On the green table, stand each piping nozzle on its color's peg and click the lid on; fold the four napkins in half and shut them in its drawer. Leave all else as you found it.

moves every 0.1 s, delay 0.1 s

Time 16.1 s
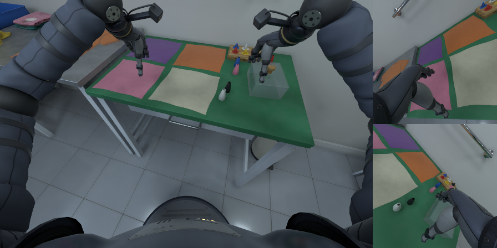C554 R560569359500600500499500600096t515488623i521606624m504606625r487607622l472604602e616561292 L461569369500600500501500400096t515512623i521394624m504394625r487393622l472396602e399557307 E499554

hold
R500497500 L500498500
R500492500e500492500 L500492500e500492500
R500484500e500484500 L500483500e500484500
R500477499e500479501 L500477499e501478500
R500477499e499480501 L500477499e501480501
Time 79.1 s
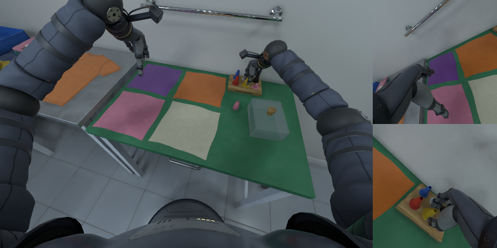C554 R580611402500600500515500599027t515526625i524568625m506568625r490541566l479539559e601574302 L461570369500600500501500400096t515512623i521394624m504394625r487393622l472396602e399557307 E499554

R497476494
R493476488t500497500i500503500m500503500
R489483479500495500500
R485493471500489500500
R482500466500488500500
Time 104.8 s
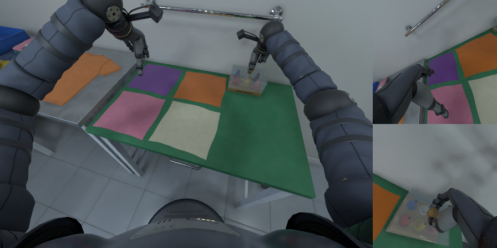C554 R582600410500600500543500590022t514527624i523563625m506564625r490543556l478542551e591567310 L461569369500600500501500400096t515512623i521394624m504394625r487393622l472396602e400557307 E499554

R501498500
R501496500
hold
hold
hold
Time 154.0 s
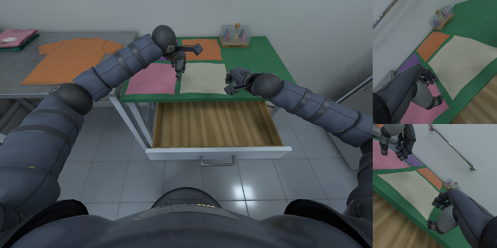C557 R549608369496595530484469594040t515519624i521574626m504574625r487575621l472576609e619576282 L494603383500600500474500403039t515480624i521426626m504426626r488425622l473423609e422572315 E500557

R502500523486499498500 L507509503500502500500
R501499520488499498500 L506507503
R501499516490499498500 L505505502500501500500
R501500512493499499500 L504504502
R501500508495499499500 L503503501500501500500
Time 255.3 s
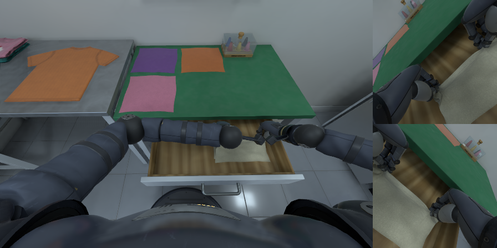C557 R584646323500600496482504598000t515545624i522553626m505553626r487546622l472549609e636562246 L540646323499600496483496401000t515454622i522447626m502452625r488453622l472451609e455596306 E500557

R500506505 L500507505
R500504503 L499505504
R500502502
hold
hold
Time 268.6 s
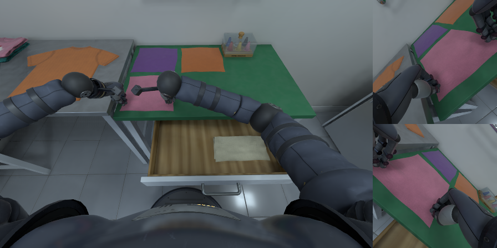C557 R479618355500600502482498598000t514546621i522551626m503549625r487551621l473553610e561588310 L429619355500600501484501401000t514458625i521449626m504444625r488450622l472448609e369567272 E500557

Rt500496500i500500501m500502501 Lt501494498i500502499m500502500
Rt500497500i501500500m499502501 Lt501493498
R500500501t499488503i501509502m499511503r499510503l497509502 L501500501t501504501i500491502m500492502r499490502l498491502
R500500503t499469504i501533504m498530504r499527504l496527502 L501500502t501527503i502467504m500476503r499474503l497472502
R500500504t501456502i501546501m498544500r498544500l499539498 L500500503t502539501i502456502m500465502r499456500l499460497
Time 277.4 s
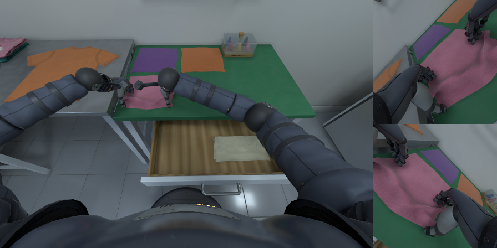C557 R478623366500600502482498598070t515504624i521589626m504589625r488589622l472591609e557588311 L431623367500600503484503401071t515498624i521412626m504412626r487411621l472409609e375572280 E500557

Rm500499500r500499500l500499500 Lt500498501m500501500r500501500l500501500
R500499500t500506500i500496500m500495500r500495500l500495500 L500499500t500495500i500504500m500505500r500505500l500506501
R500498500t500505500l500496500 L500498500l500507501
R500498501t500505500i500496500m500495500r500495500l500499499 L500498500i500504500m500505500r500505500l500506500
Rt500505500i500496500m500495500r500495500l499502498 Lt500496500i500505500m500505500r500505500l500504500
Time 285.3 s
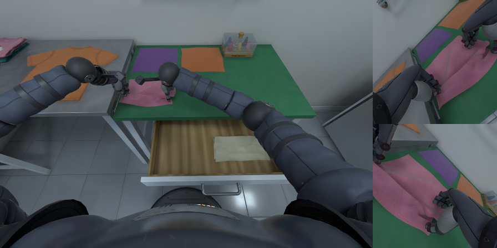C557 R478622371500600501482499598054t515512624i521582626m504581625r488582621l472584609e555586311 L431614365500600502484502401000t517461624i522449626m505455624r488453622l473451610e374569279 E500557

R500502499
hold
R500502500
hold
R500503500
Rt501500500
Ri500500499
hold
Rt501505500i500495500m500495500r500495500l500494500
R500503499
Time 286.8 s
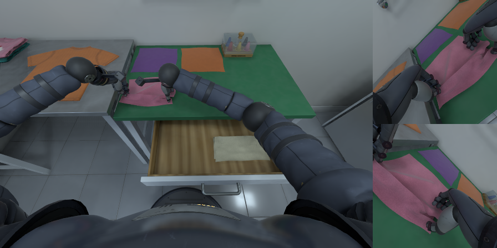C557 R478623370499600501482499598043t514516624i521574626m504573625r488573622l472573609e555587311 L431614365500600502484502401000t517461624i522449626m505455624r488453622l473451610e374569280 E500557

R501504498t501505500i500494500m500496500r500495500l500495500
R501504498t501505500i500494500m500496500r500495500l500495500
R501504498t501505500i500494499m500496500r500495500l500495500
R501505497t501506500i500497499m500496500r500495500l500495500
Rt501506500m500496501r500495500l501495500
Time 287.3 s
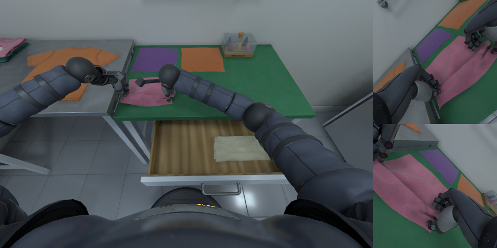C557 R478623369499600501482499598036t514518624i521570626m504568625r488566622l472566609e555588311 L431614365500600502484502401000t517461624i522449626m505455624r488453622l473451610e374569280 E500557

R501505498t501506500i500502500m500496500r500495500l501495500
Rt501506500m500495500r500495500l500495500
R501505498t501506500m500494500r500495500l500495500
R501504498t501507500m500495500r500495500l500495500
Rt501507500m500495500r500495500l500495500
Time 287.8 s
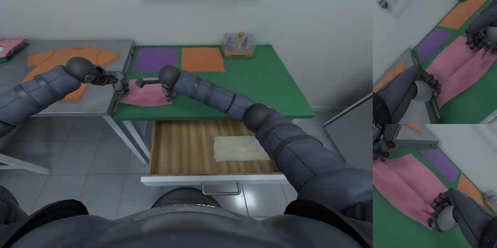C557 R478623368500600501482499598026t514525625i521570625m504561626r488558622l472557609e556588311 L431614366500600502484502401000t517461624i522449626m505455624r488453622l473451610e374569280 E500557

R501505499t501508499m500494499r500495500l500495500
R501505498t501503499m500494499r500495500l500495500
Rm500495500r500495500l500496500
R500504499m500495500r500495500
R500504499m500495500r500496500
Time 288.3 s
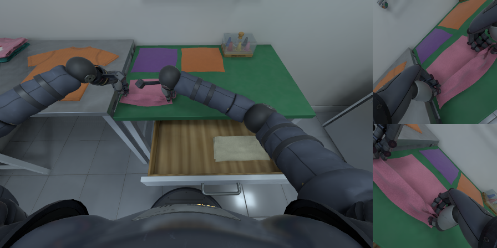C557 R478623367500600501482499598019t514527624i521570625m504554625r488551622l472550609e556588311 L431614366500600502484502401000t517461624i522449626m505455624r488453622l473451610e374569280 E500557

Rt501505499i500499500m500498499r500502500l500502500
R501505499t502521494i499490498m501495497r500508500l501508500
Rt504535486i499483495m501491495r500507500
Rt506540480i499481493m501489494
Rt504531484i500486495m501489495r500500499l500501500
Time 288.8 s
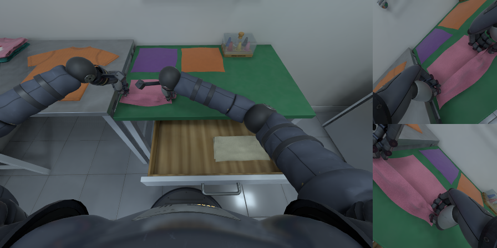C557 R478623367500600501482499598000t516541621i520559623m504551624r488555622l473556609e556589311 L431613366500600502484502401000t517461624i522449626m505455624r488453622l473451610e374569280 E500557

Rt504529484m502488495r500498500l500498500
Rt504529484i500487496m502487495
Rt503530483i499486495m500486494r500497500l500497500
hold
Rt503531482i499485494m502486493r500497500l500497500
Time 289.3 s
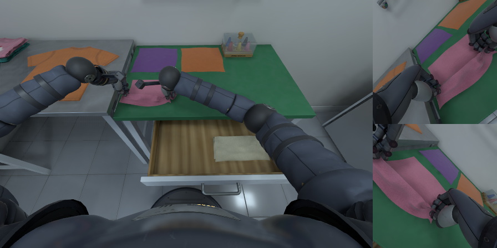C557 R478623367499600501482499598000t517542621i521558623m502549625r487552622l473554609e557589311 L431614365500600502484502401000t517461624i522449626m505455624r488453622l473451610e374569280 E500557

Rt504532482i499484494
Rr500498500l500498500
hold
hold
hold
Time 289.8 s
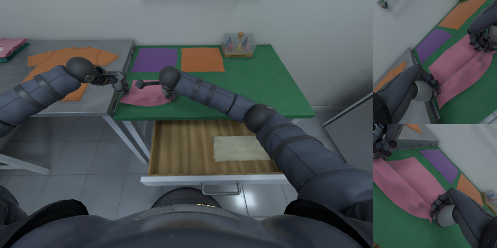C557 R478623367500600501482499598000t518543622i520558624m505549626r487549622l472551609e556588311 L431613366500600502484502401000t517461624i522449626m505455624r488453622l473451610e374569280 E500557

R500502500 L500500501
R500498500 L500499500
R500493499t503532481i500483493 L500497500
R500487498r500499500l500499500 L500495499
R502484498 L502494498499500500500
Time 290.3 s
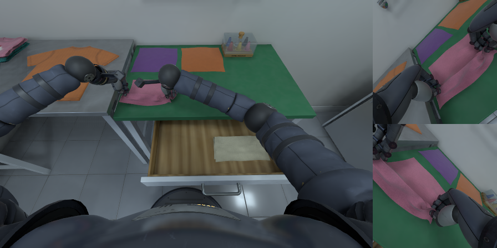C557 R478620366500600501482499598000t519545621i521559624m505549626r487549622l472551609e557587311 L431612365500600502484502401000t517461624i522449626m505455624r488453622l473451610e373568279 E500557

R503485497 L504493497
R506486497 L507492497
R509486496499500500500 L509490496499500500500
R512485494 L512486494498500500500
R515485492498500499500 L516484493
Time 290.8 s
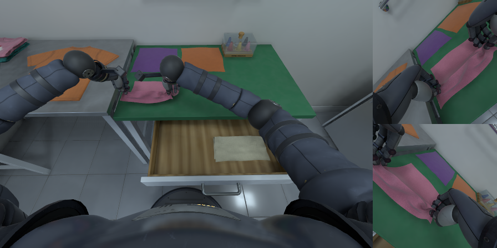C557 R482612364500600500482500598000t519545621i522559624m505549626r487548622l472550609e560585312 L435607363500600500484500401000t517461624i522449626m505455624r488453622l473451610e374567281 E500557

R520485490498500499500 L520483491498500500500
R524485489498500500500 L523481490497500500500
R528485488497500500500e525495499 L528482488497500500500
R531487487495500500500 L531484487496500500500
R532489487495500500500 L533487486495500500500e517494522
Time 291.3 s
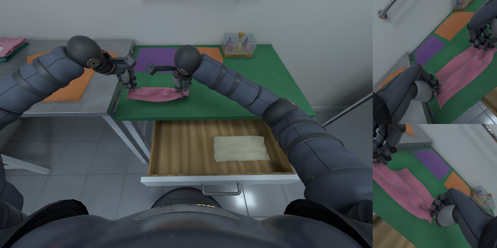C557 R496603358500600495482505598000t519545621i522559624m505549626r487548622l472550609e572583311 L449598357500600494484495401000t517461624i522449626m505455624r488453622l473451610e380566289 E500557

R533491486495500500500 L533489486496500500500
R533492486495500500500 L533491486496500500500
R532492485495500499500 L533492485495500500500
R530493482494500499500 L531492482494501500500
R528494478494500500500e528492491 L528494477494501500500
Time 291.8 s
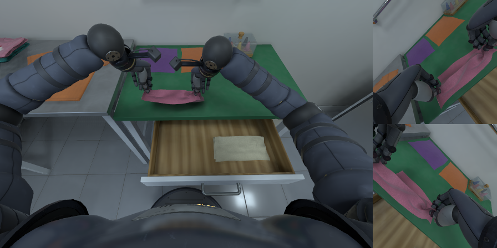C557 R513599348500599486483514597000t519545621i522559624m505549626r487548622l472550609e586583306 L466593347500599485484486402000t517460624i522449626m505455624r488453622l473451610e390564300 E500557

R524496473494500500500e531483492 L524496473494500500500
R520497470493500500500e530479492 L520498470493500500500
R516500468492500499500e528479492 L516499468493500500500
R513501466493500499500e523487491 L513501466493500500500
R510503465493500500500e517493491 L510504465493500500500
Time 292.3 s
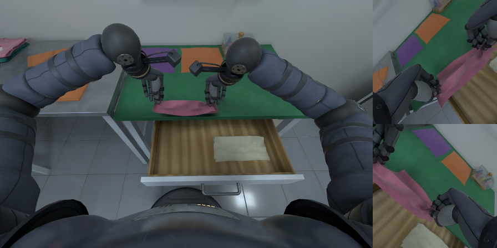C557 R524598331500597474483525595000t519545621i522559624m505549626r487548622l472550609e602574301 L477592330500596474484474405000t517460624i522449626m505455624r488453622l473451610e397564305 E500557

R508506465493500500500e516491491 L508506465493500500500e501495502
R505509465494500500500e513494492 L506509465494500500500e497490500
R503511466494500500500 L503510466495500500500
R501512468494500500500 L501511467495500500500
R500511470495500500500 L501512470495500500500
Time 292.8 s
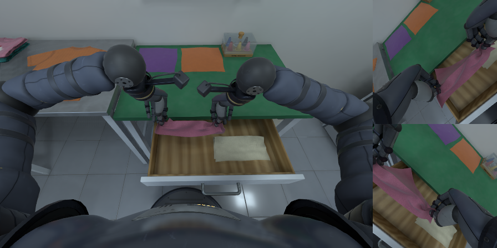C557 R527602314500594465483535592000t519545621i522559624m505549626r487548622l472550609e607572297 L479596313500594465484465408000t517460624i522449626m505455624r488453622l473451610e397562306 E500557

R500511473496500500500 L501511474496500500500
R501509477497500500500 L500509478497500500500e498498499
R501507482497499500500 L500507481497500500500e497491500
R500506486e502497499 L500505485e498494499
R500504490498500499500e503492501 L500504490498500500500e499499500
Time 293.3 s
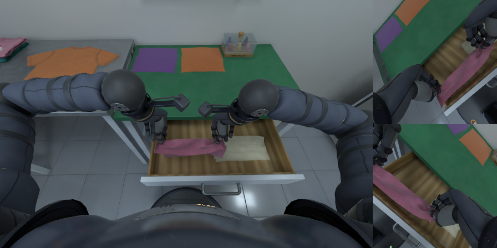C557 R527608300500591459482541590000t519545621i522559624m505549626r487548622l472550609e609576294 L479601299500591459484459410000t517460624i522449626m505454624r488453622l473451610e396563305 E500557

R500502493e503493501 L500503494
Re501496501 L500501497
hold
hold
R500500500
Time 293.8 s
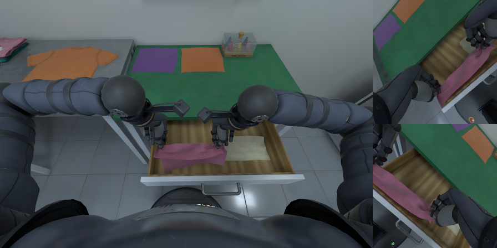C557 R527608298501591458483542589000t519545621i522559624m505549626r487548622l472550609e610574295 L479602297500591458484458411000t517460624i522449626m505454624r488453622l473451610e396563305 E500557

hold
hold
hold
hold
hold
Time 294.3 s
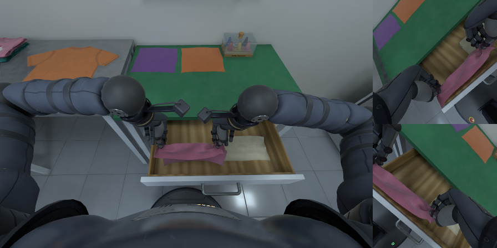C557 R527608298501591458483542589000t519545621i522559624m505549626r487548622l472550609e610574295 L479602297500591458484458411000t517460624i522449626m505454624r488453622l473451610e396563305 E500557

hold
hold
hold
hold
hold
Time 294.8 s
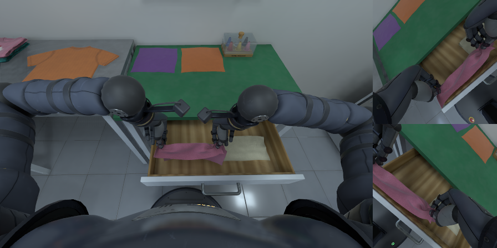C557 R527608298501591458483542589000t519545621i522559624m505549626r487548622l472550609e610574295 L479602297500591458484458411000t517460624i522449626m505454624r488453622l473451610e396563305 E500557

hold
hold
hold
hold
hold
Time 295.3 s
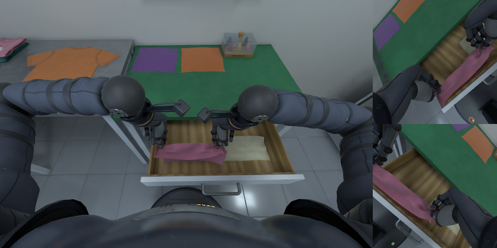C557 R527608298501591458483542589000t519545621i522559624m505549626r487548622l472550609e610574295 L479602297500591458484458411000t517460624i522449626m505454624r488453622l473451610e396563305 E500557

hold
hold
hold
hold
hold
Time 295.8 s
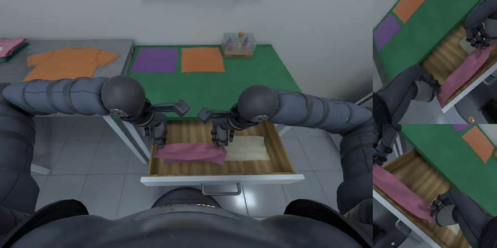C557 R527608298501591458483542589000t519545621i522559624m505549626r487548622l472550609e610574295 L479602297500591458484458411000t517460624i522449626m505454624r488453622l473451610e396563305 E500557

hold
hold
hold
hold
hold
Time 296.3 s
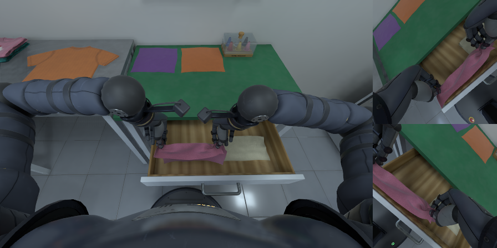C557 R527608298501591458483542589000t519545621i522559624m505549626r487548622l472550609e610574295 L479602297500591458484458411000t517460624i522449626m505454624r488453622l473451610e396563305 E500557

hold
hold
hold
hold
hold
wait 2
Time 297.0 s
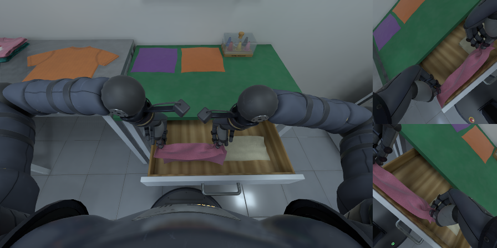C557 R527608298501591458483542589000t519545621i522559624m505549626r487548622l472550609e610574295 L479602297500591458484458411000t517460624i522449626m505454624r488453622l473451610e396563305 E500557

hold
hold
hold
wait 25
R500502500501500500500 L500503500501500500500
R500506500502500500500 L500506500502500500500
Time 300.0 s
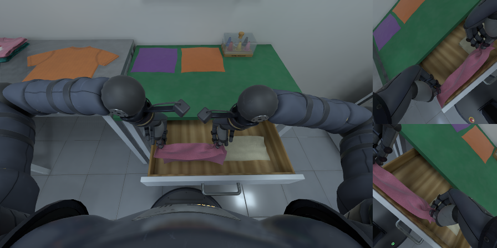C557 R527609298501591458483542589000t519545621i522559624m505549626r487548622l472550609e610574295 L479602297500591458484458410000t517460624i522449626m505454624r488453622l473451610e396563305 E500557

R500509500502500501500 L500509500502500500500
R500511500503500501500 L500511501503500500500
R500514502504500500500 L500514504504500500500
R500516505504500500500 L499516506504500500500
R500516508506500500500 L499516508506500500500
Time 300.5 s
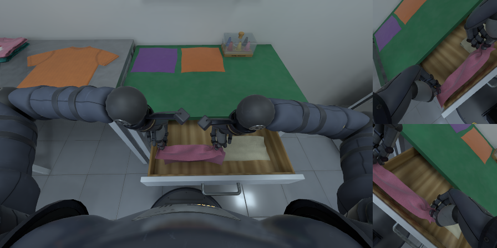C557 R527614299500593462482537591000t519545621i522559624m505549626r487548622l472550609e611576293 L480607298500593462484463409000t517460624i522449626m505455624r488453622l473451610e396566305 E500557

R500515510509500500500 L500514510508500500500
R500514511509500500500 L500513512509500500500
R500513513508500500500 L499513513508500500500
R500513513507500500500 L499514513508500500500
R499513513507500500500 L500513513508500500500
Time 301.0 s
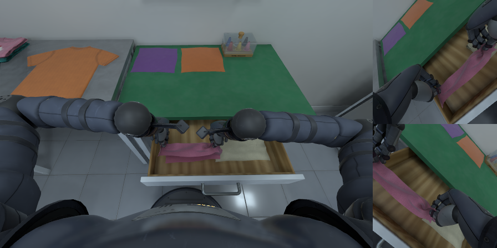C557 R527622305501597475482524595000t519545621i522559624m505549626r487548622l472550609e611580289 L479615304500597475484475404000t517460624i522449626m505455624r488453622l473451610e395570303 E500557

R500513513507501500500 L500513513507500500500
R500513513507500501500 L500513513507500500500
R500514513507500501500 L500513513507500500500
R500514512507500500500 L499514512507500500500
R500513512507500500500 L500514512506500500500
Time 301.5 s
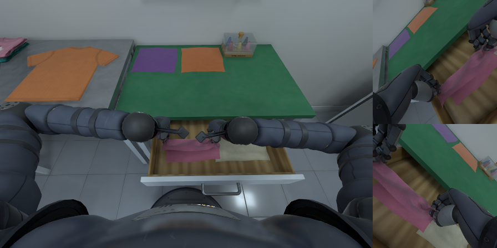C557 R527630313500599488482512598000t519545621i522559624m505549626r487548622l472550609e612584287 L479623312500599488484488402000t517460624i522449626m505455624r488453622l473451610e394574301 E500557

R499513513506500500500 L500513513506500500500
R500514513506500500500 L500514513506500500500
R500514513506500500500e500503498 L499514512506500500500e499504497
R500513512506500500500 L500513512506500500500e501503499
R500512511506500501500 L500512511506500500500
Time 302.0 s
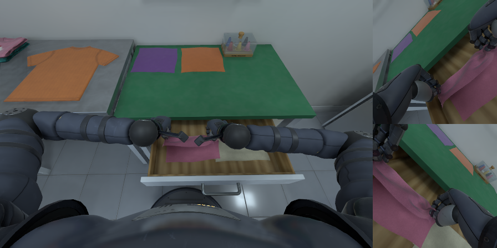C557 R527638321500600501482500598000t519545621i522559624m505549626r487548622l472550609e611587285 L479631321500600501483501401000t517460624i522449626m505455624r488453622l473451610e394578299 E500557

R500511509505500501500 L500511509505500499500
R500509507504500500500 L499508508504500500500
R500506505503500500500 L500506506503500500500
R500504504 L500504504
R500502503501501500500 L500502502501500500500
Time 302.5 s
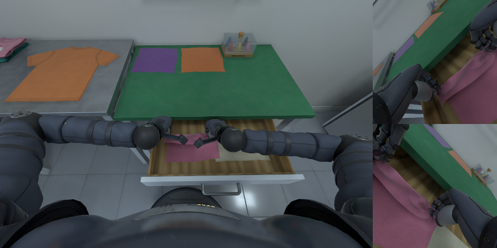C557 R526643325500600508482492598000t519545621i522559624m505549626r487548622l472550609e611589283 L479636325500600508483508402000t517460624i522449626m505455624r488453622l473451610e394580298 E500557

hold
hold
hold
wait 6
R501500499499500500500 L500501497499500500500
R501501499498500500500 L501502495498500500500
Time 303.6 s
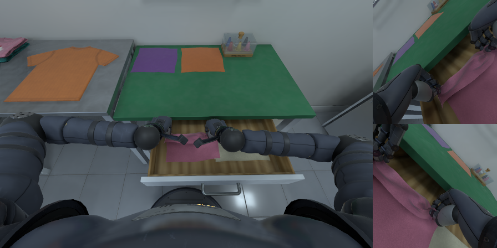C557 R526644326500600509483491598000t519545621i522559624m505549626r487548622l472550609e611590283 L479637326500600509483509402000t517460624i522449626m505455624r488453622l473451610e394581298 E500557

R502502498498500500500 L502504493498500500500
R502502498497500500500 L502505492497500500500
R502502497496500500500 L502505490496500500500
R502502498495500500500 L502506489495500500500
R503503498495500500500 L502507490495500500500
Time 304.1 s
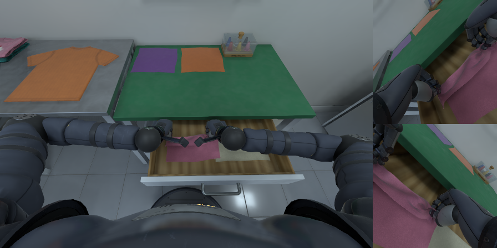C557 R527644325500600503483497598000t519545621i522559624m505549626r487548622l472550609e611589283 L480639321500600504483503401000t517460624i522449626m505455624r488453622l473451610e395582297 E500557

R503503498496500500500 L502508491496500500500
R502504498496500500500 L503510493496500500500
R502504499496500500500 L503511495496500500500
R502505501496500500500 L502511498496500500500e502501501
R501505502497500500500 L501512501497500500500e502501501
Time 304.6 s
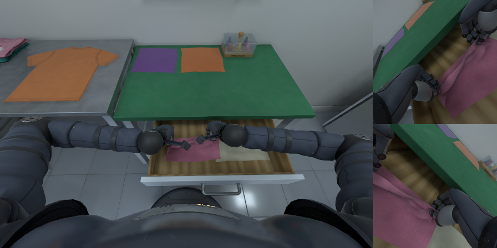C557 R529646323500600495483505598000t519545621i522559624m505549626r487548622l472550609e612588283 L481644317500600495483495401000t517460624i522449626m505455624r488453622l473451610e396585297 E500557

R501504502 L501510505498500500500e501501501
R501504503499500500500 L500508505e501501500
R500503502 L500505505
R500502501 L500505503
R500501501
